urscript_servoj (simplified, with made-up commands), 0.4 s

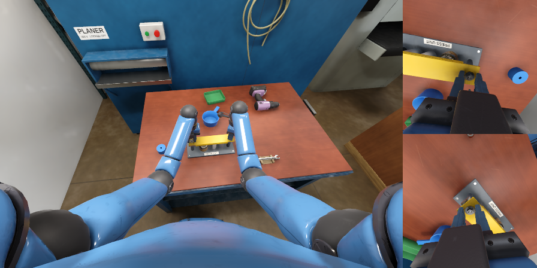R joints -5 27 81 0 -108 118, 589 -175 127, 0 0 -100, -92 40 0, 26. L joints -18 27 81 0 -108 -155, 563 55 126, 0 0 -100, -11 99 0, 26. Torso joints 830. Base. Head 0 55. Camera 102 -1 845, 57 0 -82, 0 -100 0
right: servoj([-0.0818, 0.4684, 1.4161, -0.0016, -1.8838, 2.0636])
right: rq_move(185)
left: servoj([-0.3198, 0.4677, 1.4159, 0.0003, -1.8880, -2.7100])
left: rq_move(184)
set_torso([0.830])
set_base([0.000, 0.000, 0.0000])
set_head([-0.0016, 0.9617])

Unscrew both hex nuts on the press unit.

right: servoj([-0.0821, 0.4685, 1.4151, -0.0008, -1.8826, 2.0642])
right: rq_move(255)
left: servoj([-0.3210, 0.4627, 1.4259, -0.0033, -1.8847, -2.7099])
left: rq_move(254)
set_base([0.000, 0.000, 0.0004])
